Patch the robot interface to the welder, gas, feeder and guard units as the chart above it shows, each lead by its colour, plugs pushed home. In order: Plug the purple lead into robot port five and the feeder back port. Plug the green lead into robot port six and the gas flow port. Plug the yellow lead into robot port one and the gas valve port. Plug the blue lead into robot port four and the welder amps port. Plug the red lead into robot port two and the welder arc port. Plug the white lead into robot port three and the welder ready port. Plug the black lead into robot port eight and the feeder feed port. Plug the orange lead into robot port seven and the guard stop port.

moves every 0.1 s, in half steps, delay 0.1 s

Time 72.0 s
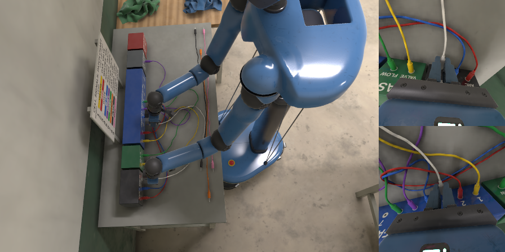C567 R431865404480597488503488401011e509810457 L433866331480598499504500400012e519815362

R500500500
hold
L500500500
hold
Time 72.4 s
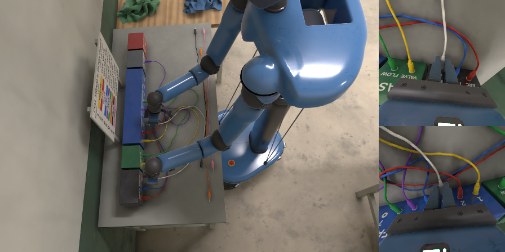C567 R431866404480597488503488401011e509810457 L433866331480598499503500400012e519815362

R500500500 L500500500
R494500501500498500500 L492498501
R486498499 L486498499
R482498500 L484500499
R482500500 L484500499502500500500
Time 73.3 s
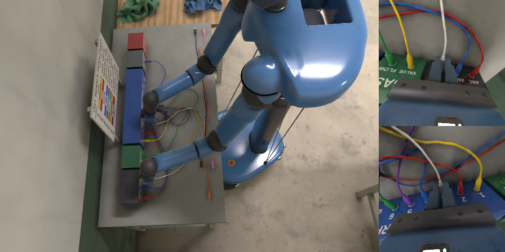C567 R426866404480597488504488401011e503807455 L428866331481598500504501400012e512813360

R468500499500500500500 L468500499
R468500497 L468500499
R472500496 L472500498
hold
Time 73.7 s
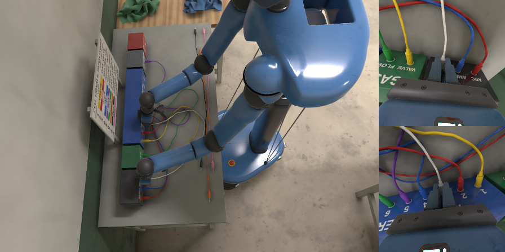C567 R423865404482598489504489401011e500804453 L425866330482598500504501400012e509811359

hold
R486500497 L486500499
R494500499 L494500499
R502500500 L500500500
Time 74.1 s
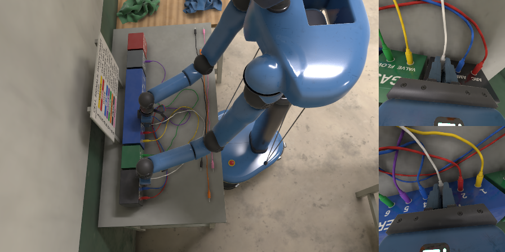C567 R423866404481598488503489401011e501806454 L425866330481598500503501400012e511812359

R506500499 L504500502
L504500502
hold
hold
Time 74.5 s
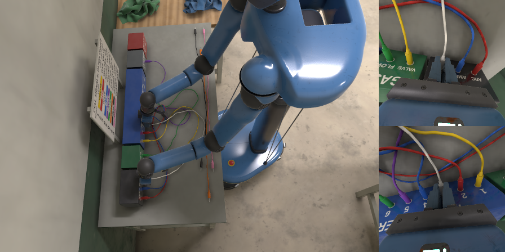C567 R423866404480597488503488401011e502807455 L425866330480598500504500400012e512813360

R504500502500500500515 L504500502500502500515
L504500502
hold
hold
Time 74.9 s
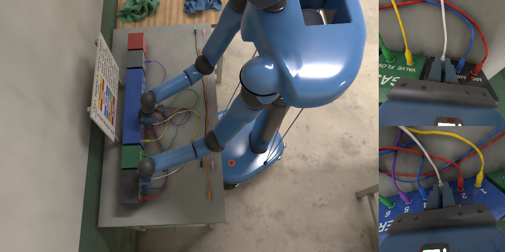C567 R424866404480597488503489401023e503807455 L426866331480598500503500400024e512813360

hold
hold
R502492500 L502496500
R506480499 L504488500
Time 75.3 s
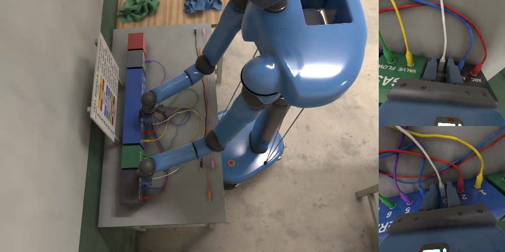C567 R425864404480597488503489401026e503807455 L427865331480598500503500400027e513813360

R515468509500502500500 L512474501500498500500
R524460524500504500500 L524460504500496500500
R532466547502508500500 L537462509500490500500
R537482573502512500500 L549474514500482500500
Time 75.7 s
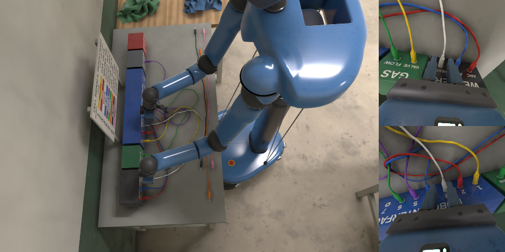C567 R429858409480597489500489401026e508810458 L431859331480598499507500400027e517815361

R538494593502516500500 L554486517500476500500
R539498601502520500500 L554496517500472500500
R539500603502522500500 L552500516500470498500
R539502603502524498500 L547500514500470498500
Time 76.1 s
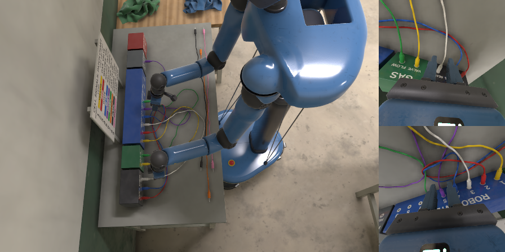C567 R439856433478597493484490402026e520817470 L444857335481598494530500405027e527818366

R539502601502528498500 L541500512500470500500
R539502601504532500500 L537502513500470500500
R537502603504534500500 L537502513500468500500
R537502603504534498500 L537502511500468500500
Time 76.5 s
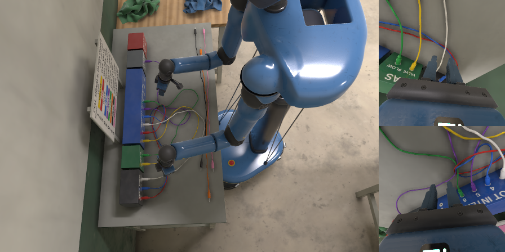C567 R447857455478598500461491408026e532820478 L453857338482598490552500415027e535820369

R537502603504534498500 L537502511500470500500
R537502603504536500500 L535500511500470500500
R539502603504536500500 L535500513500468500500
R539502603504536498500 L535502511500468500500
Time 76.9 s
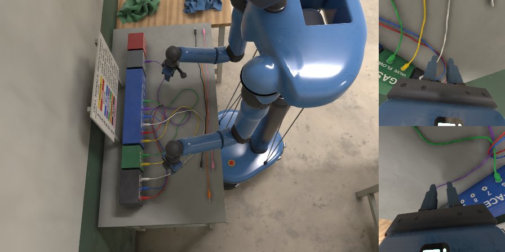C567 R455857475479598507441493420026e543820481 L460857340485598486569500427027e543820372

R537502605502536498500 L535502511500470500500
R537502603502536498500 L535500511500470500500
R537502603504536498500 L537500511500470498500
R537502603504536498500 L535500511500470500500
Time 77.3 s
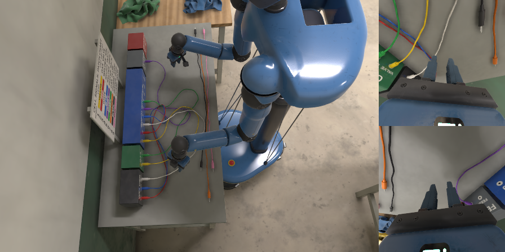C567 R463857498484598513421495439026e549820480 L468857343488598483584500445027e549820374

R537502603504536498500 L535502511500468500500
R537502605504536496500 L535502511500468500500
R537504605504536496500 L537502513500470500500
R537504603502534498500 L539504513500470500500
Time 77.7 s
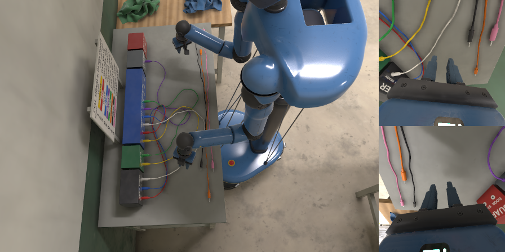C567 R472858523491598518406498465026e548820479 L477858346493598480595501470027e556820376

R539508603502532498500 L541506512500470500500
R543512603502530498500 L545510514500470498500
R543514601502526498500 L548514516500470498500
R543516599502522498500 L547518514500474500500
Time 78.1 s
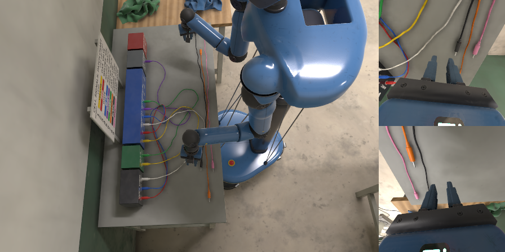C567 R481860543495598519401499484026e543820481 L486860349498598479599500490027e564819377

R540516587504520498500 L541518510500480500500
R534516569502516498500 L533516509500486500500
R522512550502510498500 L521512506500492500500
R513508529 L510506503500496500500
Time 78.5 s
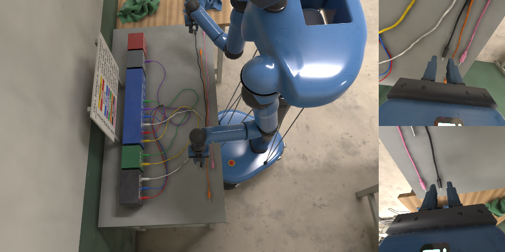C567 R488863558499598520400500496026e539820486 L493864351500598479600500502027e571817378

R505504514502502500500 L506502501
R503500506 L504502500500498500500
R502500504
R500500502
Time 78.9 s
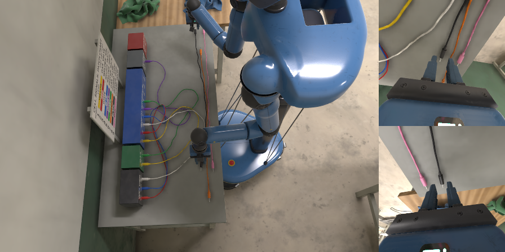C567 R489864560499598521400500496026e539820486 L494864351500598479600500503027e572817378

hold
hold
hold
R500508500 L500506500500506500500
R502520500 L500514502500510500500
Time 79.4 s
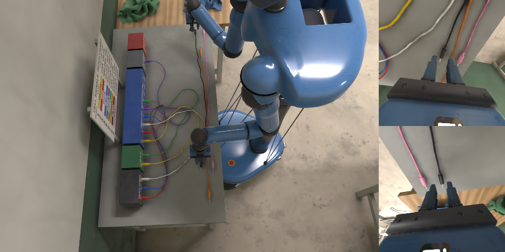C567 R489865560499598521400500496026e539820486 L494865351500598479600500501027e572817378

R502532500 L500524502502514500500
R500538500500498500500 L500530502502516500500
R500534500 L500534500500512500500
R500526500 L500534500
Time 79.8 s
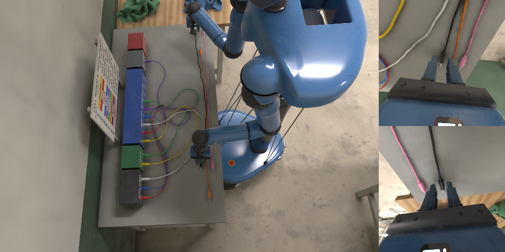C567 R489873560499598521400500495026e539820486 L494872351498598480600500491027e573816379

R500516500 L502524500
R500506500 L502512500
L500504500
R500500500
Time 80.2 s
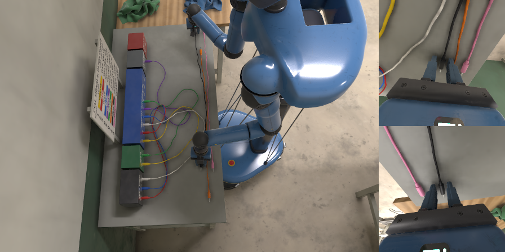C567 R489874560499598521400500496026e539820485 L494875351498598480600500491027e573816379

R500500500500500500474 L500498500500500500473
hold
L500500500
hold
hold
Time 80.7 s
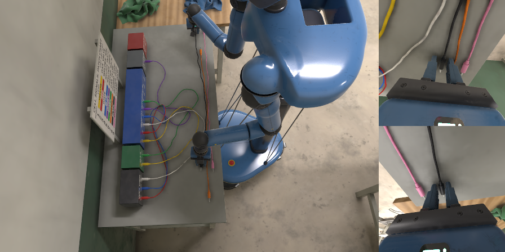C567 R489874560499598521400500495012e539820485 L494875351498598480600500491015e573816379

hold
hold
hold
R500488496 L500488504
R499472492 L499472508500502500500
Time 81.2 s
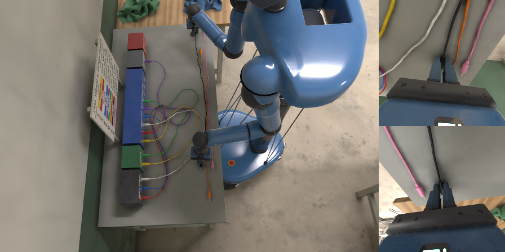C567 R489873560499598521400500495012e539820485 L494873352498598480600500491012e574816379

R492454481498496500500 L494454521500504500500
R481442468498488500500 L485444537500508502500
R460446453500478500500 L469450559500514502500
R445458443500470500500 L454464574502522502500
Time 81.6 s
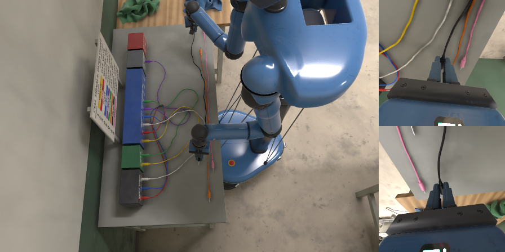C567 R483861551497598521401500483012e540820484 L489862362495598479598501482012e572817374

R441472441500466500500 L445474583502526504500
R443482443498464500500 L443480587502528504500
R449488446498464500500 L446486591504530504500
R453492450498464500500 L448488593504532504500
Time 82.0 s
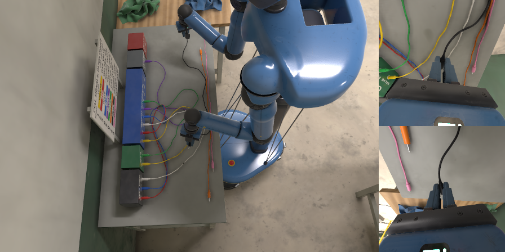C567 R471857539492598519409500458012e539820484 L477858381488598482592504461012e560819370

R458496452500462500500 L450492593505534506500
R462498451500462500500 L452496593507536505500
R464500451498464500500 L454500592507538505500
R462500453498464500500 L454502590505538506500
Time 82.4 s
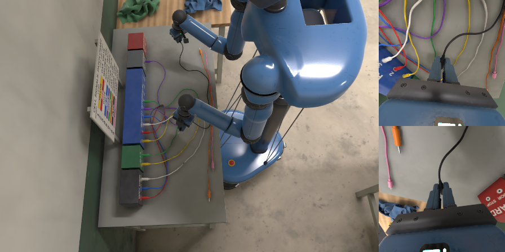C567 R463857529488598516423501436012e538820483 L468857399481598489580509440012e549820372

R462502455500464500500 L454502590504536504500
R462502455500464500500 L456502590506536503500
R462502453498464500500 L456500590506538503500
R464500451498464500500 L456500588506538503500
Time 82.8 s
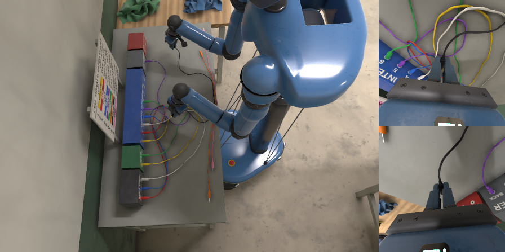C567 R454857519484598512443501418011e536820484 L458857419476597498560513421012e538820379

R464500453500464502500 L456500588506536503500
R464500453500464502500 L456502588506536503500
R464502453498466500500 L456502588508536503500
R462504455498466500500 L455504584508536501500
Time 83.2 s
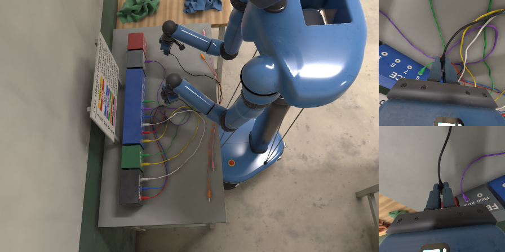C567 R446858509481598507468500405011e532820484 L449858438475596509536517408012e527817388

R458506456500466500500 L453508578506534501500
R458512456500470500500 L450512573506530501500
R454518456500472500500 L451516563506526501500
R454522458498476500500 L452520550504522502500
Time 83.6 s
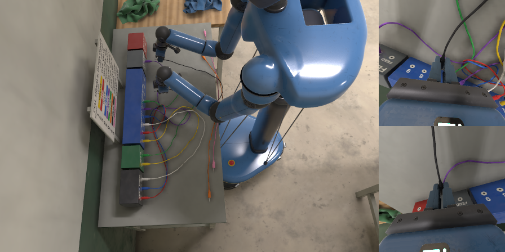C567 R437861499480598502491501400011e526819484 L438861454478596518514521403012e515812397

R459522465498482500500 L455522536504518502500
R466520475500486502500 L462522525504512500500
R478514484 L475516514502506500500
R489506491500496500500 L487506507500504502500
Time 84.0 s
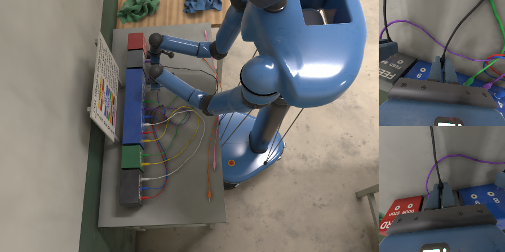C567 R429865493480598500502500400011e520818484 L430865461480596522504523403012e507807402

R498502496 L494502503
R500500498
L500500500
hold
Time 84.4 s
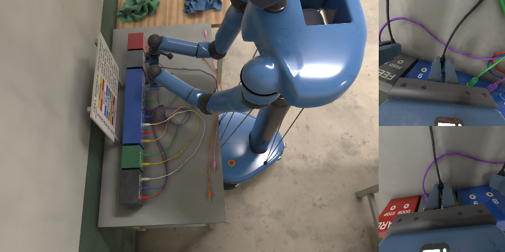C567 R428866492480598500503500400011e519817484 L429866461479595522503523403012e506806402

R500500500
L500500500
R500500500 L498500500
R494498501 L494500499
R488498499500500502500 L490500499502500500500
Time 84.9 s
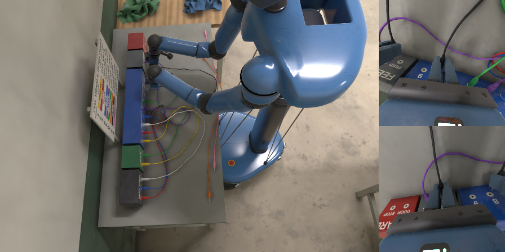C567 R428866492480598500503500400011e518817484 L429866461479595522503523403012e506806402

R486500499 L486500499
R486500499 L486498499
R486500499 L486498499
R486498499 L486500499
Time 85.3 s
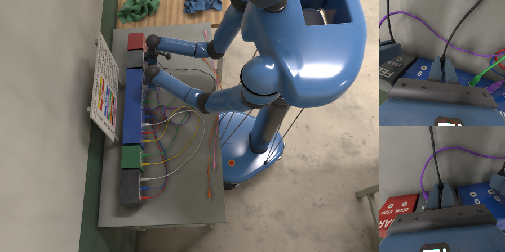C567 R425866492479598500503500400011e516816484 L426866461480595523503524403012e503804403

R484498499 L484498499
R478500500 L478500498
R472500500 L472500498
R470500501 L470500499
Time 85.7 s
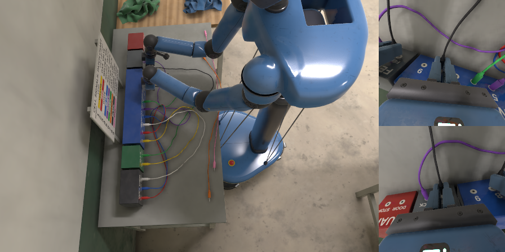C567 R422866492480598500503500400012e512815484 L423866461480595523503524403012e500801404

R470500501 L470500499
R468500501 L468502499
R474500500
hold
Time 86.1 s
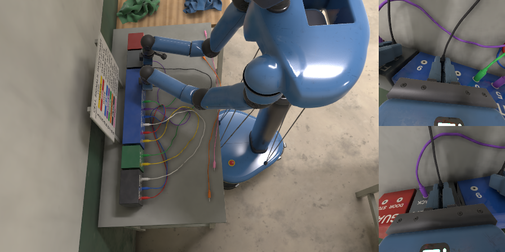C567 R420866492482598499503500400011e509814484 L421866461481596523503524403012e498799405

L476500500
hold
R476500500
R484500501 L484500499
R494500501 L494500501
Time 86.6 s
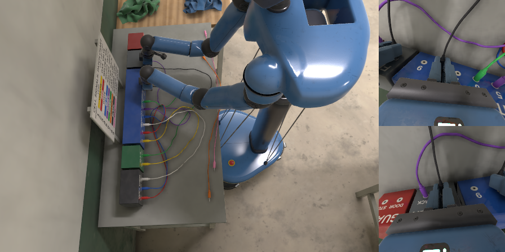C567 R420866492481598500503500400012e510814484 L421866461481595523503524403012e498800405

R500500500 L500500500
R504500500 L504500500
R504500500 L504500500
R504500500
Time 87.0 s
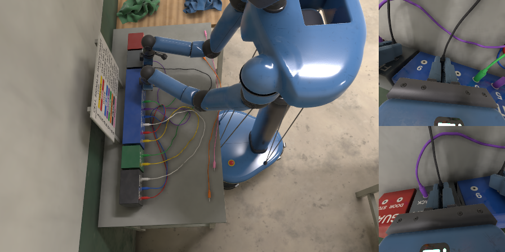C567 R420866492479598500503500400011e512815484 L421866461479595523503524403012e500802404

hold
hold
R506500499500500500515 L504500498500500498515
hold
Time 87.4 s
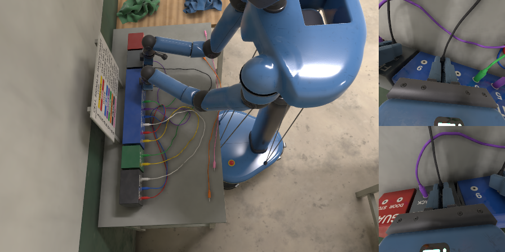C567 R420866492478598500503500400011e513815484 L421866461480595523503524403012e500802404

hold
L506500499
hold
hold
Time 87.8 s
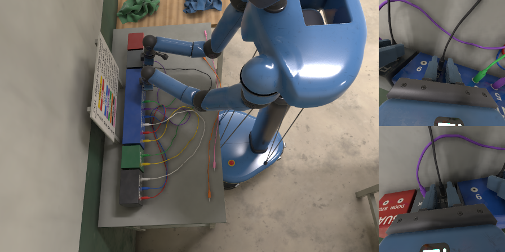C567 R422866492479598500503500400026e513815484 L422866461480595523503524403027e500802404

R500494500 L502492500
R502486500 L506480499
R512474501 L515468493
R527462506500504498500 L526460480498496500500
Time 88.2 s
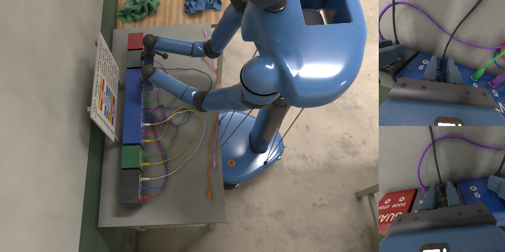C567 R422863492479598500503500400026e514816484 L424862461480595523503524403027e502803403

R541462512500510498500 L536466457498492500500
R556476519502518500500 L544482430496488500500
R562488525504526500500 L546494412496484498500
R558496525504530498500 L548500403496480498500
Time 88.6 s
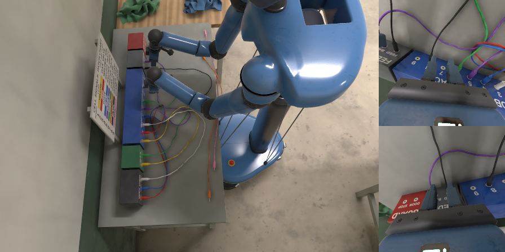C567 R435857497480598505487502401026e523818484 L434857444478596518514522403027e513812394

R552500524504532496500 L548502401494478499500
R546500522504532498500 L547502399494474497500
R542500520504532498500 L545502400494472497500
R538502519504530496500 L545502400494470497500
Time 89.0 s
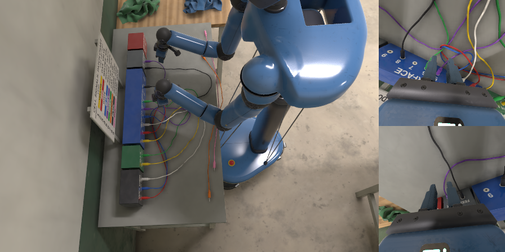C567 R445857502484598512463505407026e531820483 L444857422476597510533517407027e527818383

R536502517504530496500 L545502400492466497500
R536500517504532496500 L545502400492464495500
R536500517504532496500 L545502400492464495500
R534502517504532498500 L543502398492462495500
